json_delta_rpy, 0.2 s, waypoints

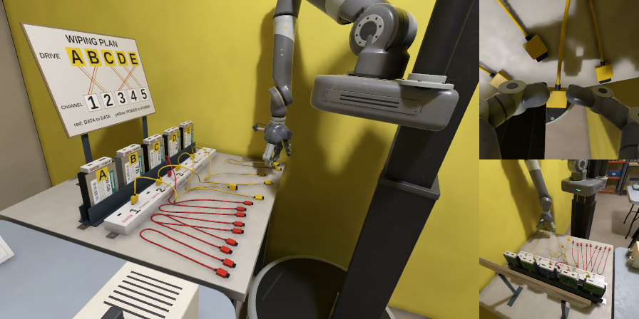R 354 -90 61, 1 -6 -100, 11 -99 6, 16, tips 0 -22 158, 30 114 166, 0 17 160, -30 116 164. Base. Camera -53 755 454, 52 -76 -39, -80 -59 8

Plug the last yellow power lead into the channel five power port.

{"arm": {"position": {"x": 0.0, "y": 0.0, "z": 1.9}, "rotation": {"roll": 0.0, "pitch": 0.1, "yaw": 0.0}, "grip": 0.01, "thumb": {"thumb_x": 0.0, "thumb_y": 7.0, "thumb_z": -3.0}, "index": {"index_x": 0.0, "index_y": 2.0, "index_z": -1.0}, "middle": {"middle_x": 0.0, "middle_y": -11.0, "middle_z": -5.0}, "ring": {"ring_x": 0.0, "ring_y": -5.0, "ring_z": 3.0}}}
